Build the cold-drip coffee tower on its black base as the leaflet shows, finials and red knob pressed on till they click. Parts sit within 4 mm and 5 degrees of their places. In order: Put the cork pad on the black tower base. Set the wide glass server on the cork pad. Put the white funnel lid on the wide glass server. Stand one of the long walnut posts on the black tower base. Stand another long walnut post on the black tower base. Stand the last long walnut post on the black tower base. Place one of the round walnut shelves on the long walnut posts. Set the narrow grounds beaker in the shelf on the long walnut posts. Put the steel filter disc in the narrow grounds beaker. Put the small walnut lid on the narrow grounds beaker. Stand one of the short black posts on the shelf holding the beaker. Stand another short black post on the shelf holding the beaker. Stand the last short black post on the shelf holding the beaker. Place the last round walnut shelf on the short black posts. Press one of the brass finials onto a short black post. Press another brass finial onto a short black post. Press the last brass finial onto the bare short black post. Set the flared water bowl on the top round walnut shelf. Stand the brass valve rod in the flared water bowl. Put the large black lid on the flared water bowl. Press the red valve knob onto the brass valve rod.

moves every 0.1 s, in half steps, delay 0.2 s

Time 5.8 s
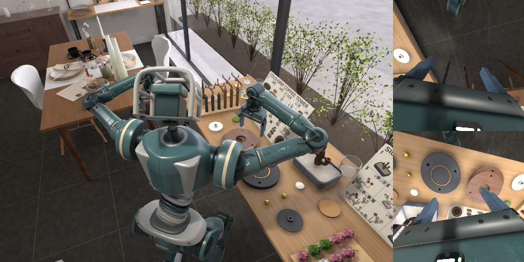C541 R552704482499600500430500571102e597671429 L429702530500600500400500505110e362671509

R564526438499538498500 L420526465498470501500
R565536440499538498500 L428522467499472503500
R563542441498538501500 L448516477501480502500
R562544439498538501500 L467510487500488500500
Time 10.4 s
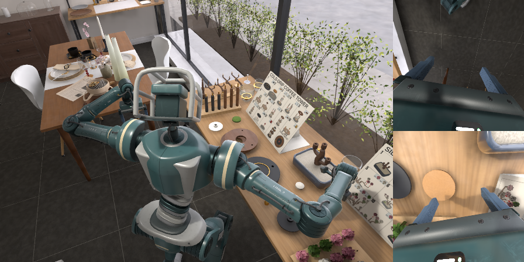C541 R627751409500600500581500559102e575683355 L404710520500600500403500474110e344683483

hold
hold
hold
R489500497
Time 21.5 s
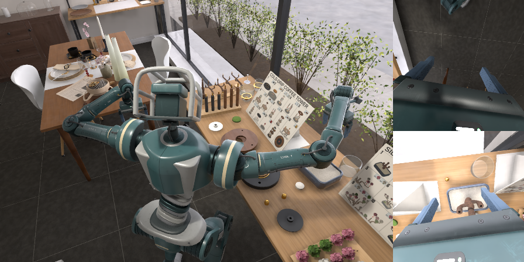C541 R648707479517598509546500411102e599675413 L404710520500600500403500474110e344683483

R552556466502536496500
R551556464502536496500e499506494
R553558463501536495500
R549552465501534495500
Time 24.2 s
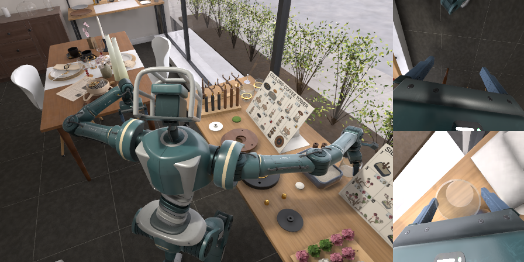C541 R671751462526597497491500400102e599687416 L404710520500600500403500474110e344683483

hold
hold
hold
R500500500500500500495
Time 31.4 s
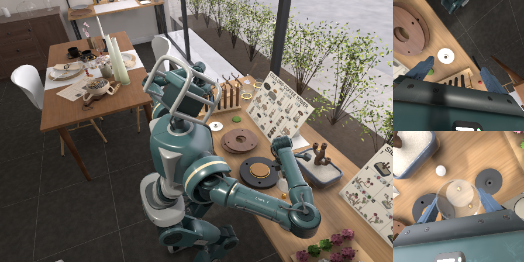C541 R582728430526597500500500400087e566679353 L492710551500600500413500550110e423683568

R449512596500478500500
R451512592500478500500
R455510586502480499500
R464508566502484499500
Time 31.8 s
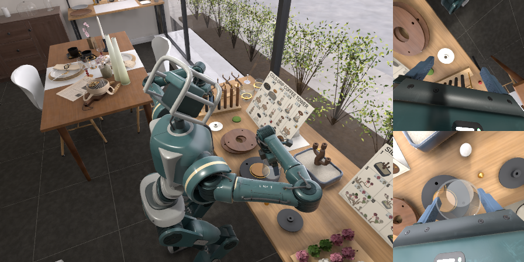C541 R570731452525597504518499402087e575679374 L492710551500600500413500550110e423683568

R478504542501490502500
R490502519501496502500
hold
hold
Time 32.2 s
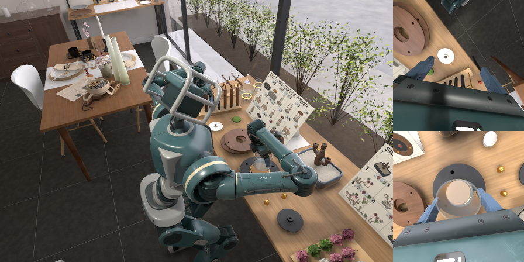C541 R563733464524597507528500404087e577680390 L492710551500600500413500550110e423683568

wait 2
R498504501
R498510501
R497520502
R495528503
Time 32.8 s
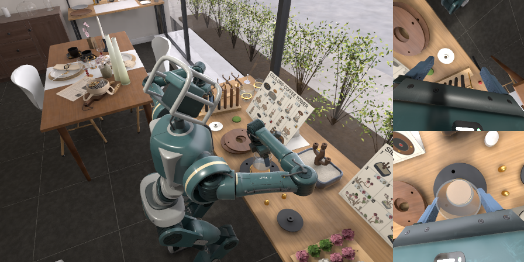C541 R563733465524597507528500404087e577680390 L492710551500600500413500550110e423683568

R497530502
R497526502
R498520501
R500512500
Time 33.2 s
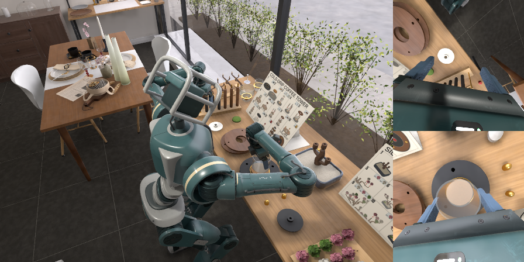C541 R562739465524597507528500404087e577683391 L492710551500600500413500550110e423683568

hold
R500500500
hold
hold
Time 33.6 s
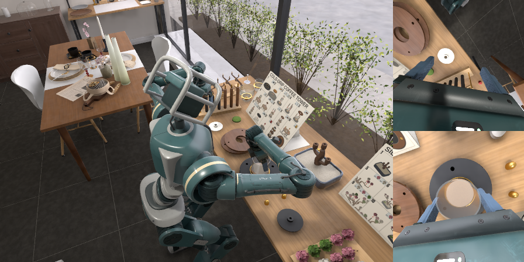C541 R562742465524597507528500404087e577685391 L492710551500600500413500550110e423683568

R500500500
R498502501
R498506501
R500506500
R499504498
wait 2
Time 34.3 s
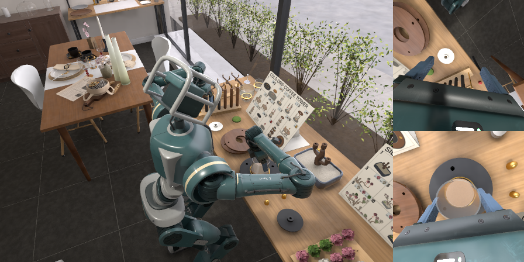C541 R562743465525597507528500404087e577686391 L492710551500600500413500550110e423683568

R500500500
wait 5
R500500500500500500514
R500500500499500498510
hold
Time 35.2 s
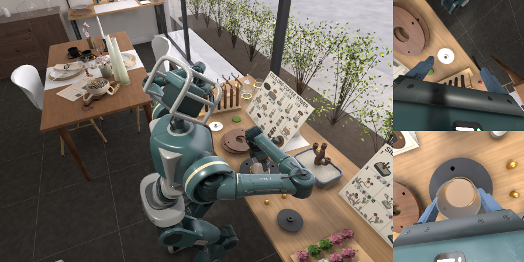C541 R562743465525597507528500404087e577686391 L492710551500600500413500550110e423683568

hold
hold
hold
R500492500 L506512503500498500460
R500480500 L513526506500494500460
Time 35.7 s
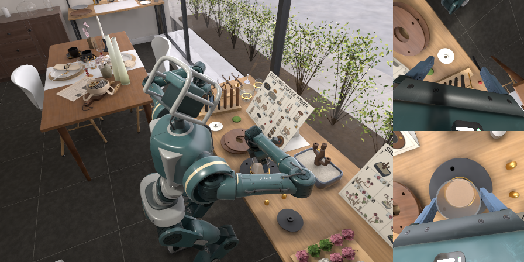C541 R562743465525596507528500404097e577686392 L492710551500600500413500550110e423683568

R500462500 L525546511500490500460
R501446497 L534564515500486500460
R501436486499498503500 L540578518500482500460
R499438470 L545584518500482500460
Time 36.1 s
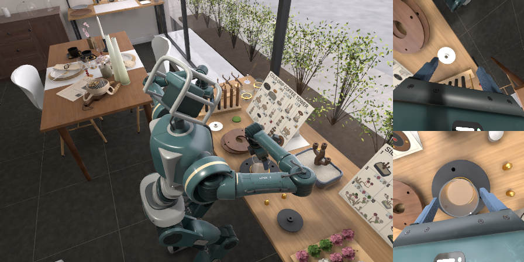C541 R562737465525596507528500404097e577683392 L496718553500600500411500545087e423683568

R500450443499500505500 L546586520502482499467
R500464419498502508500 L544584521501482497500
R501476405498500508500 L537570516499484498500
R501482398498500508500 L529554511500488500500
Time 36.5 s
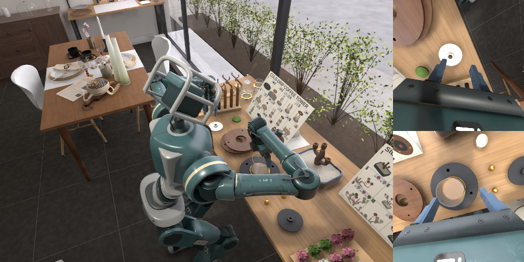C541 R562724456522597507528500404097e576677384 L505736557500600500405500532051e429683571

R500484394496500509500 L518530508502492499500
R500484394496500509500 L509512504
R501482396496500509500e439498394 L503504501
R502482395496500509500e429500396
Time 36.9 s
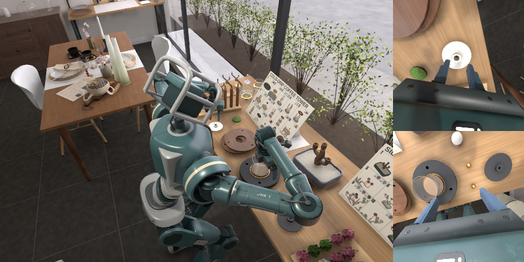C541 R563720434516599505528500404097e570677361 L510746560500600500403500524040e436684572

R502484395496500509500
R501484396496500509500
R501482396496500509500
R501482396496502509500
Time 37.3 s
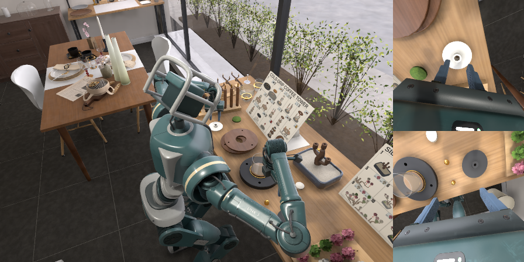C541 R563716411510599503528500404097e555678338 L511747560500600500403500524040e436683573

R501484401496502509500
R502486411496500509500
R501488433
R501492458498500504500
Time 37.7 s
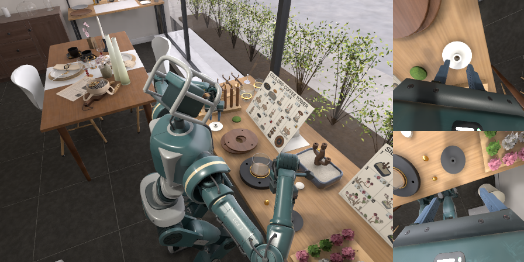C541 R563712389503600501528500404097e536681323 L511747560500600500403500524040e436683573

R501496478
hold
hold
hold
